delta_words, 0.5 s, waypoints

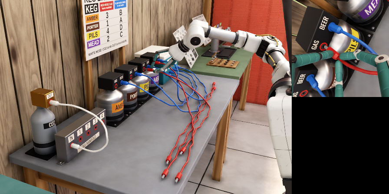R 49 458 1500, -62 68 39, 57 73 -37, 13, tips 0 -23 200, 9 0 195, -7 0 195. Base. Camera 643, 0 37 93, 100 0 0

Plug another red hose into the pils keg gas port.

R left 6 up 1 close 2t500501500i486497494m513497495 B500500500
